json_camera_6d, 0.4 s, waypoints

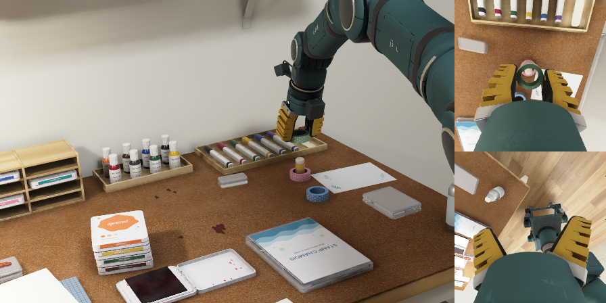R 503 -76 1094, 5 93 37, 95 7 -31, 87. L 149 -43 1452, -7 77 63, 93 -18 33, 40. Camera 613, -5 -93 -37
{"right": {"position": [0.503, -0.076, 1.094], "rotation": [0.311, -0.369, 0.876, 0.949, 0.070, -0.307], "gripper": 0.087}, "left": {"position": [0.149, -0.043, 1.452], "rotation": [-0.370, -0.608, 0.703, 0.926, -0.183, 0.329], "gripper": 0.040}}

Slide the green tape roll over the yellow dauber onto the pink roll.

{"right": {"position": [0.503, -0.076, 1.094], "rotation": [0.310, -0.369, 0.876, 0.949, 0.070, -0.307], "gripper": 0.087}, "left": {"position": [0.152, -0.024, 1.456], "rotation": [-0.370, -0.608, 0.702, 0.926, -0.183, 0.329], "gripper": 0.031}}
